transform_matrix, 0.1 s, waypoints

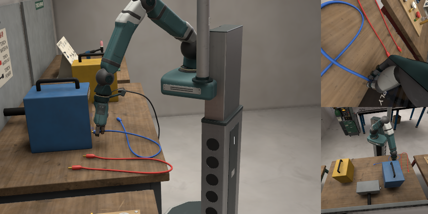R 301 425 910, 41 -33 -85, -35 81 -48, 6, tips 16 35 125, 23 52 126, 5 61 125. Base. Camera -632 1584 1507, 46 -83 -32, -88 -47 -3
matrix: -0.847 -0.345 0.405 0.301 -0.487 0.808 -0.330 0.425 -0.214 -0.477 -0.853 0.910; gripper: 0.006; thumb: 0.016 0.035 0.125; index: 0.023 0.052 0.126; middle: 0.005 0.061 0.125
base: 0.000 0.000 0.000

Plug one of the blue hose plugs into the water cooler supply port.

matrix: -0.838 -0.351 0.417 0.305 -0.494 0.813 -0.309 0.430 -0.231 -0.465 -0.855 0.911; gripper: 0.000; thumb: 0.020 0.076 0.103; index: 0.019 0.026 0.111; middle: 0.005 0.048 0.120
